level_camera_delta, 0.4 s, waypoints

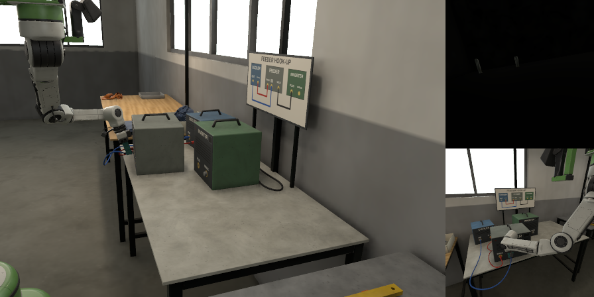R -494 591 1814, 28 96 9, 28 0 -96, 14. Base. Camera 655, 1 29 96, 100 -3 0

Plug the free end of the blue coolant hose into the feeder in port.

R512499503501500498486 B500500500
